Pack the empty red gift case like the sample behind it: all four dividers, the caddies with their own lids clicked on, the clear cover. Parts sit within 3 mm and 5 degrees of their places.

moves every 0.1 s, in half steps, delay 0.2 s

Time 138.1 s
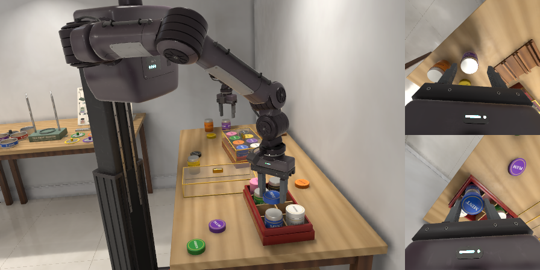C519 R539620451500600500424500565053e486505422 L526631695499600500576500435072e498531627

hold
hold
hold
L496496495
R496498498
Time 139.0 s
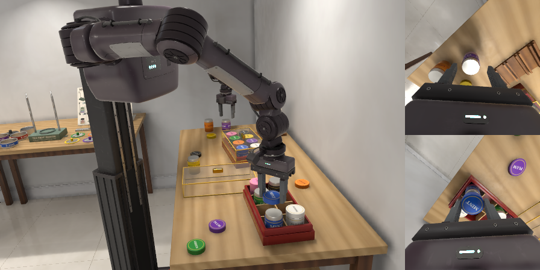C519 R539620451500600500424500565053e486505422 L526631696499600500576500435072e497532627

R497504500
R500522503 L496496498500500500500
R503542508e511542519 L496498498
R502548506e509554516
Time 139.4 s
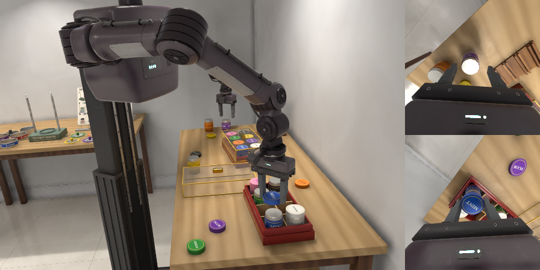C519 R539622450500600500424500565053e486506422 L526631696500600499576500435072e497532627

R500544503e506544515
R498536501e506534515
R497526500
R496514498
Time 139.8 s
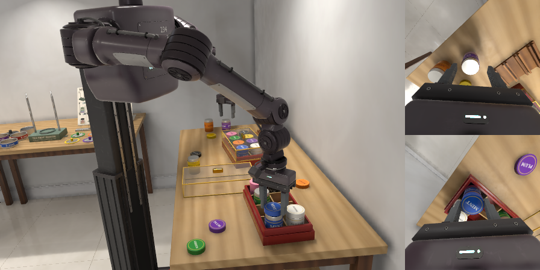C519 R540632452500600500424500565053e487515425 L526631696500600499576500435072e497532627

R496506498500498500510
hold
hold
hold
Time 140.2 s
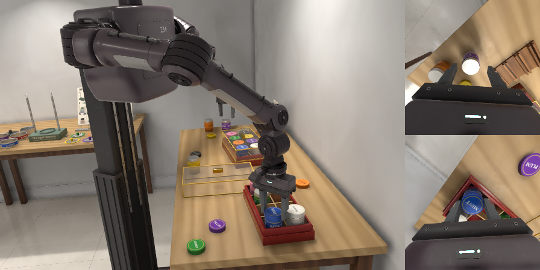C519 R540635452500600500424500565053e487518426 L526631696500600499576500435072e497532627

hold
hold
R497494500
R497482500
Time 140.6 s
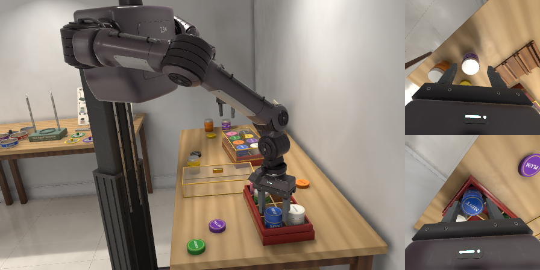C519 R540635452500600500424500565063e487518426 L526631696500600499576500435072e497532627

R497472500
R497476500
R496484498500502500467
hold
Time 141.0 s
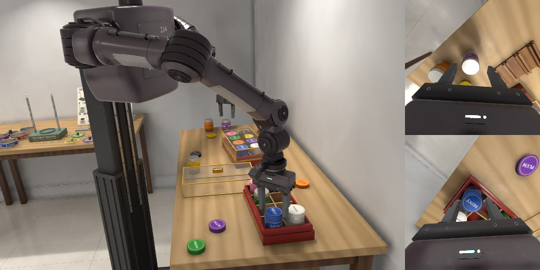C519 R540631452500600500424500564063e487516425 L526631696500600499576500435072e497532627

R497498500500500500500
hold
hold
hold
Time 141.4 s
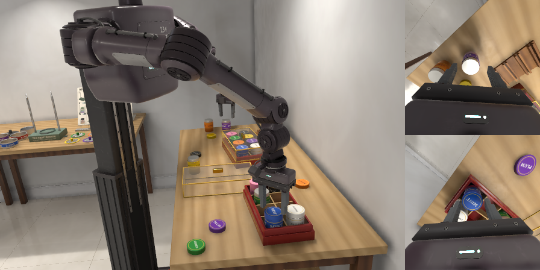C519 R540630452500600500424500565049e487515424 L526631696500600499576500435072e497532627

hold
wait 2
Le511488502
Le518478501
Le518476501
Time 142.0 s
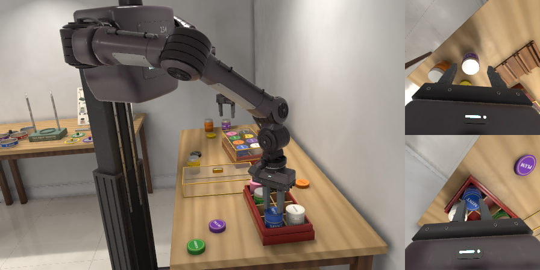C519 R540630452500600500424500565030e487515424 L526631696500600499576500435072e497532627

hold
R496502498 L499490488500500500460e523464501
R496508498 L500476473500500500460
R497514500 L504464458502502499460
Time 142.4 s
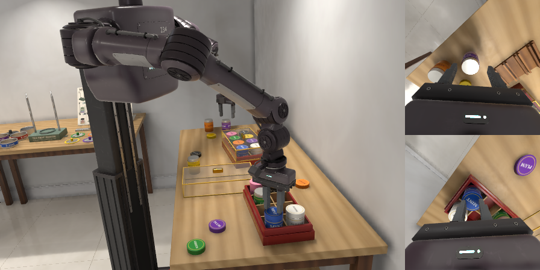C519 R540630452500600500424500565030e487515424 L526631696500600499576500435072e501527627

R499518498 L503466439
R497518500 L504476418498500501473
R496524498 L508486398498498501500
R496526498 L511490386
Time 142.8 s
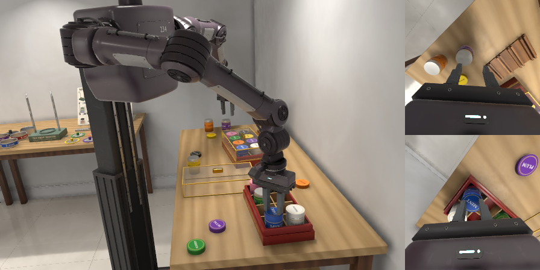C519 R540632452500600500424500565030e487516425 L527625687501600501576500434042e512508625

R496528498 L512494377
L514496373
R496520498 L514498373
R494486499500502500500 L514498373
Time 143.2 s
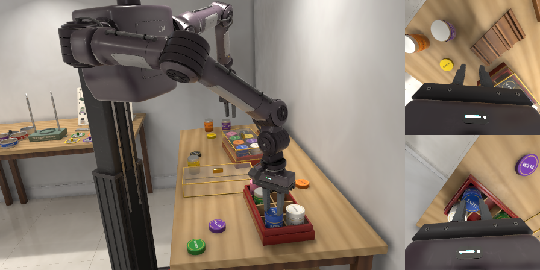C519 R540632452500600500424500565030e487516426 L529623664501600500576500435030e520491618

R493458500500504500500 L512496387
R496458501 L505494435e492482499
Le474494519
L491500501e468502528
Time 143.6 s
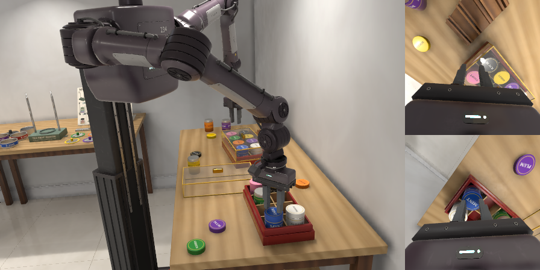C519 R540628451499600500425500566030e486513423 L533622637500600500576500435030e523481611

Le470504527
Le470504524
Le471506521
Le471508521
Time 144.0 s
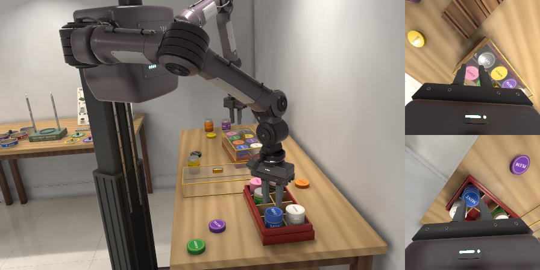C519 R539626452500600500425500566030e486512423 L533622635500600500576500435030e517480616

Le471508521
R496496501 Le472510520
Le474512519
Le476514518
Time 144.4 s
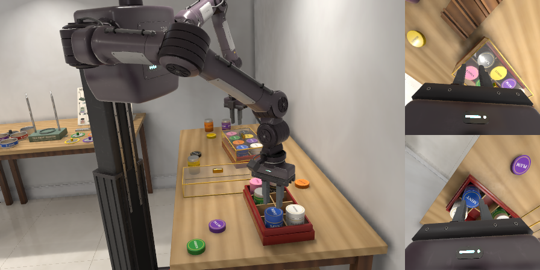C519 R539626452500600500425500566030e486512423 L533622635500600500576500435030e510481620

Le473512517
Le473514517
Le475516516
Le476518515
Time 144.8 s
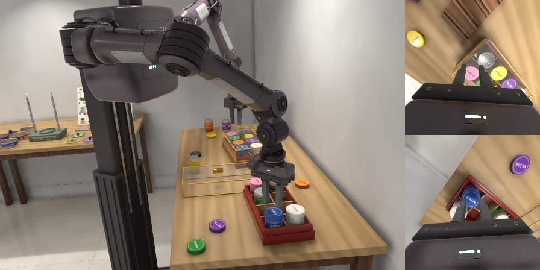C519 R539626452500600500425500566030e486512423 L533622635500600500576500435030e504482624

Le472518516
Le473518514
Le475520513
Le477520512
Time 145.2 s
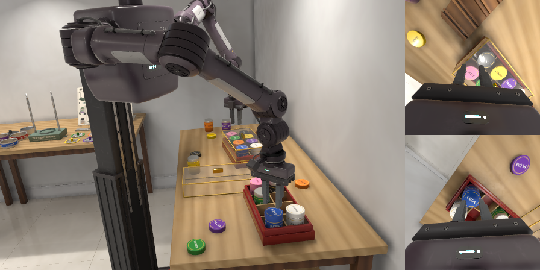C519 R539626452500600500425500566030e486512423 L533622635500600500576500435030e497485628

Le477522512
R492496503500508500540 L499498488e484522509
R467488519500534500540 L505498442
R443480534500558500540 L508498395
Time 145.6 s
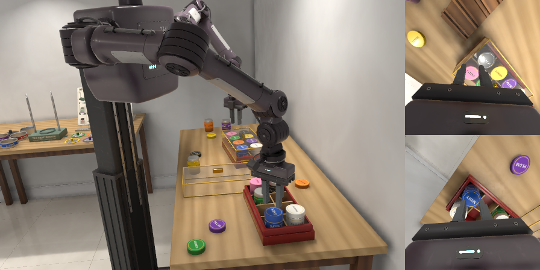C519 R539626452500600500425500566030e486512423 L533622635500600500576500435030e491489630

R433484541499568498540 L511496376
R431496541499572498534 L511496376
R432500542500572500500 L512498377
R434500545500572500500 L513498379
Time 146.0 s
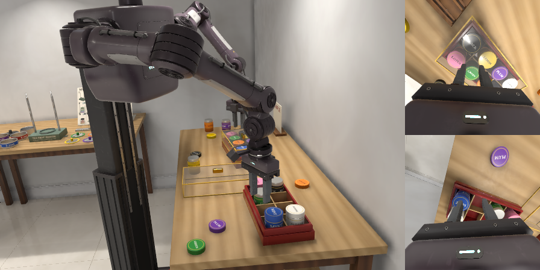C519 R529623458500600499454501589052e482513417 L535622616500600500576500435030e492492631

R434498545500572500500e490524493 L513498379
R432500542500572500500e491524494 L511498379
R432500539500572500500 L510496377
R432500542500572500500 L511496376
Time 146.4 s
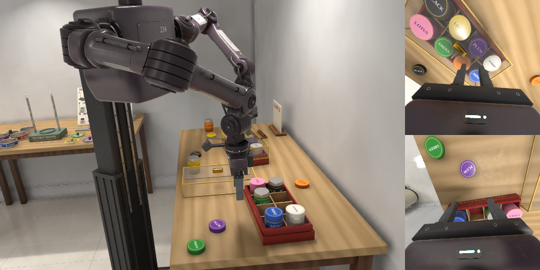C519 R515623468500600499508501600072e479519414 L539622589500600500576500435030e503500629

R432498542500572500500 L512496377
R432500542500572500500e504520512 L512498377
R435500543500572500500e513508518 L511498379
R433500544500574500500e518504524 L511498379e580546412
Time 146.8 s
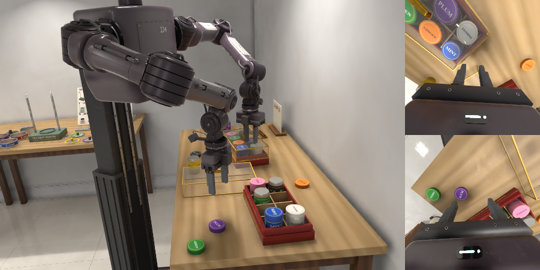C519 R500623477500600499559501581072e477526414 L542621562500600500576500435030e518513621

R432502542500574500500e520504528 L513496379e574538402
R435508540500568500500e522502534 L513496379e566536397
R450530529500550500500e514518529 L510498377
R469542518500532500500e500532517 L510496377e549518383
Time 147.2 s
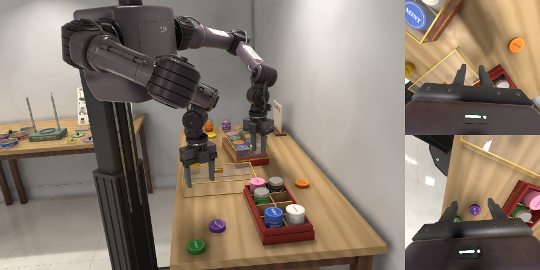C519 R486623487500600499593500538072e480528419 L545621535500600500576500435030e535523603

R485530506500516500500e495522506 L511496376e546500375
L511498376e534488374
L511496379e520494377
R498498501 L511496379e508488375
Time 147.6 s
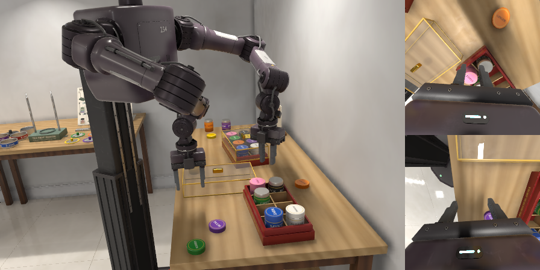C519 R479630491500600499599500512072e482533424 L548621508500600500576500435030e546527577

L511496379e496490372
L511496379e482494377
L509496380
L511496383
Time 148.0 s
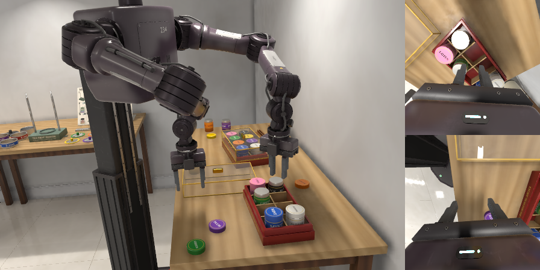C519 R479630491500600499599500512072e482533424 L551621481500600500576500435030e548525549

L510496401
L505498429
L501498464
L500498493
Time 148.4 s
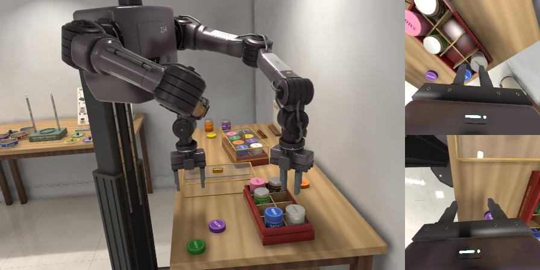C519 R479630491500600499599500512072e482533424 L554620456500600500576501435030e539525523

hold
hold
hold
hold
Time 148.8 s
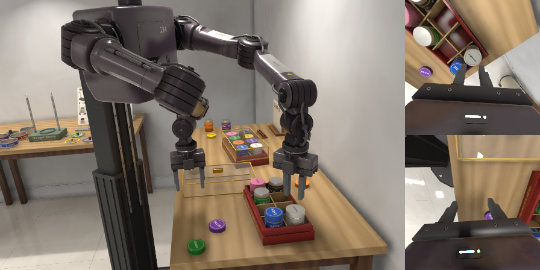C519 R479630491500600499599500512072e482533424 L554620451500600500576500435030e536525518

L497500502
R500500503 L497500507
R500500503
hold
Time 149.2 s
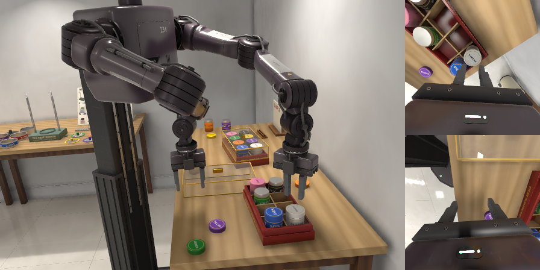C519 R479630491500600499599500512072e482533424 L555620451500600500576500435030e536525518

hold
L497498502
L498506504
L502528506
L503544508
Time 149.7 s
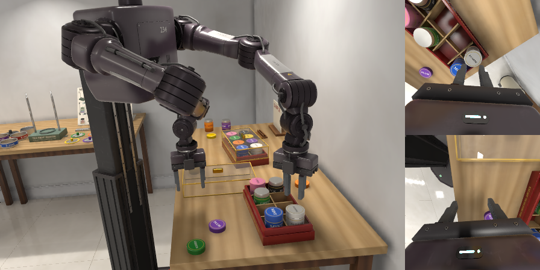C519 R479630491500600499599500512072e482533424 L555620452500600500576500435030e536525519

L501544504
L501534504
L500524503
L497518502
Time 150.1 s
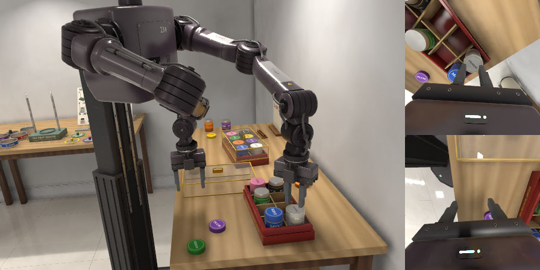C519 R479630491500600499599500512072e482533424 L555629452500600500576500435030e534529517

L497518502
L498524504
L498526504
L498526504
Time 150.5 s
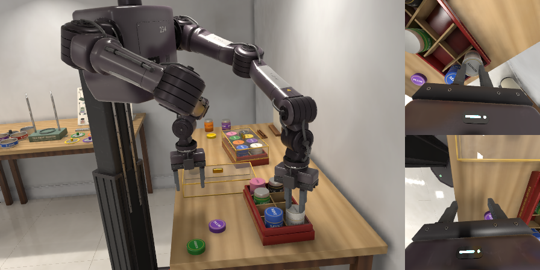C519 R479630492500600499599500512072e482533424 L556632452500600500576500435030e532531515

hold
L496514505
L499480508
L497458510
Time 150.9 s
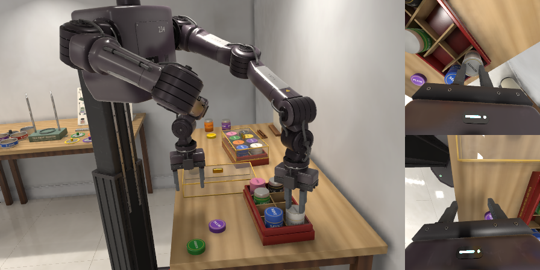C519 R479630492500600499599500512072e482533424 L556632452500600500576500435030e530532514

L497462507e514496519
Le497522510
L494496505e488530504
Le486530501
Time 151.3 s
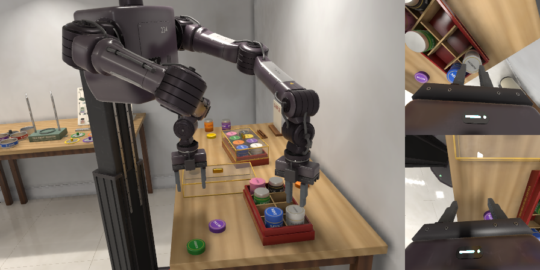C519 R480630491500600500599500512072e482533424 L556627453500600500576500435030e535530519

Le484530499
Le484528499
Le486526501
Le484526502
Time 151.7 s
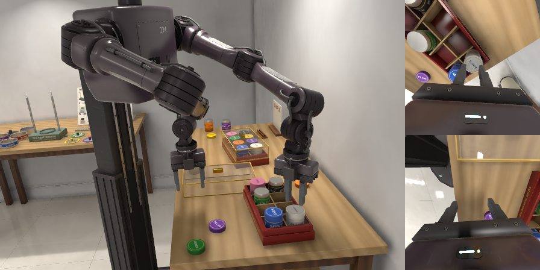C519 R479630491500600499599500512072e482533424 L556626453500600500576500435030e533537521

Le483526500
Le482524499
Le482524499
Le483524500
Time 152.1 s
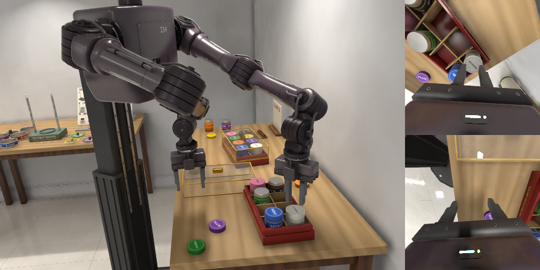C519 R479630491500600499599500512072e482533424 L556626453500600500576500435030e530543522

Le481524501
Le478524501
Le477526499
Le476526500
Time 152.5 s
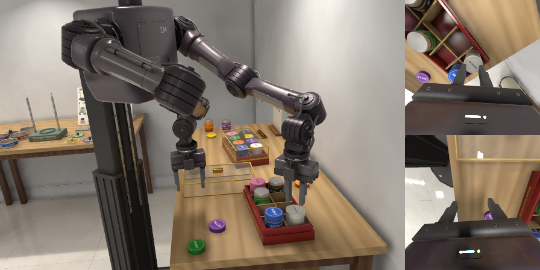C519 R479630491500600499599500512072e482533424 L556626453500600500576500435030e526549522

Le474526502
Le471526501
Le470528502
Le471526504
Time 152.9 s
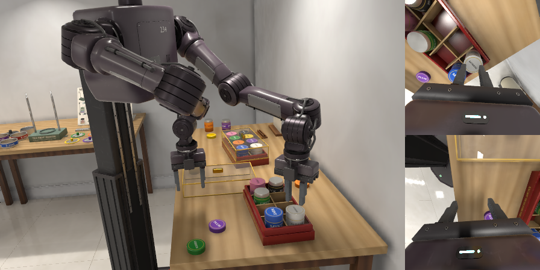C519 R479630491500600499599500512072e482533424 L556626453500600500576500435030e520556523

Le472524503
Le474522504
L498498501e475518506
Le479516505
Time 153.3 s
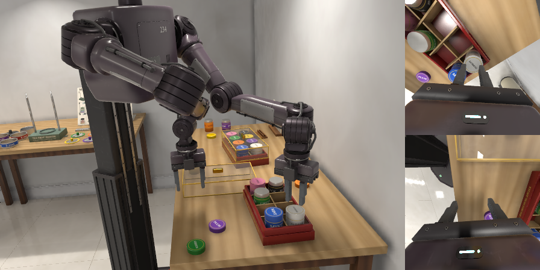C519 R479630491500600499599500512072e482533424 L556626453500600500576500435030e513562524

L501496512499500498540e480518510
L510484552500500500540e473528524
L518476593500500500540e466532535
L525484616500500500540e465532537
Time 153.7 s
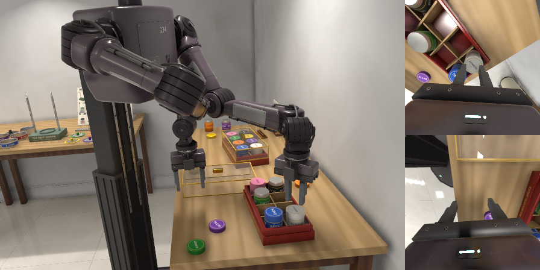C519 R479630491500600499599500512072e482533424 L556626454500600500576500435030e507567525

L528494620500500500537
L528500620
L526500617
L526500617
